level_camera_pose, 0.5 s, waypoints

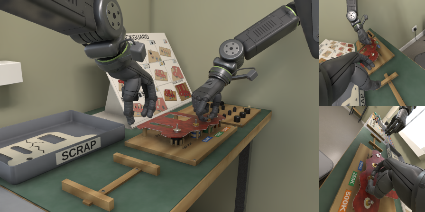R 130 244 735, -4 100 -3, -77 -5 -64, 2, tips 14 28 90, 16 50 91, 6 36 56, -8 34 51, -18 33 46. L -38 164 532, 0 100 0, -52 0 -85, 40, tips 13 -13 104, 20 -66 105, 6 -65 105, -8 -34 56, -18 -33 50. Base. Camera 273, 0 26 96, 100 -1 0
R533561434496600497423495436002t500500500i500500500m500500500r500500500l500500500 L491541383500600500448500415040t500500500i500500500m500500500r500500500l500500500 B500500500

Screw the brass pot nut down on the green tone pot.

R532560433497600494462493408007t501498500i499503500r500500501l500500501 L490541383500600500447500415039i500501500m500499500r499500499
